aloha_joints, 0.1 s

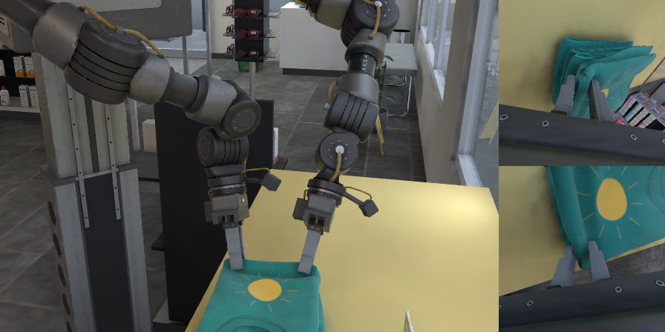R joints 64 -21 -116 63 -73 -40 -49, 456 77 893, 42 -12 -90, 67 -63 40, 20. L joints 63 37 -109 86 -18 -6 -8, 537 166 893, 27 -52 -81, 61 -56 56, 21. Torso joints 936. Base. Camera 1194 -381 1432, -77 51 -38, 55 84 0
[1.092, 0.648, -1.894, 1.501, -0.321, -0.112, -0.141, 0.19, 1.111, -0.363, -2.016, 1.107, -1.266, -0.701, -0.863, 0.19, 0.936, 0.000, 0.000, 0.000]

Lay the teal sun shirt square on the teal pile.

[1.101, 0.643, -1.895, 1.504, -0.338, -0.116, -0.134, 0.26, 1.116, -0.358, -2.010, 1.112, -1.266, -0.694, -0.866, 0.22, 0.936, 0.000, 0.000, 0.000]
